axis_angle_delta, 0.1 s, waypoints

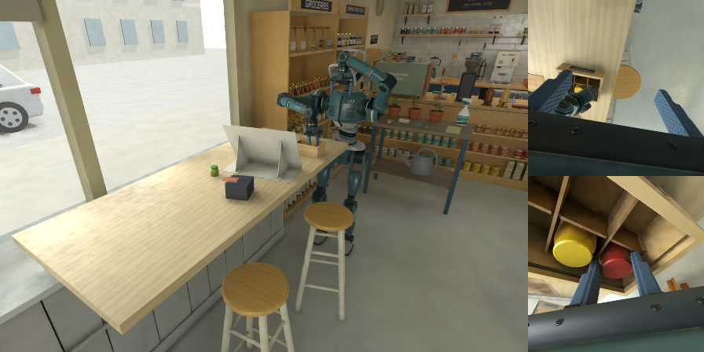R 498 -17 1086, 24 25 -94, -72 69 1, 40. L 285 45 1393, 0 0 -100, 0 100 0, 110. Base. Camera 2158 745 1739, -74 -51 -43, -56 83 -1

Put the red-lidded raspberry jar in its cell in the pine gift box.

right position: 0.0 0.0 0.1; rotation: 0.23 -0.90 0.36 0.6; gripper: 5.4
left position: 0.0 0.0 0.0
base: 0.1 0.0 0.0
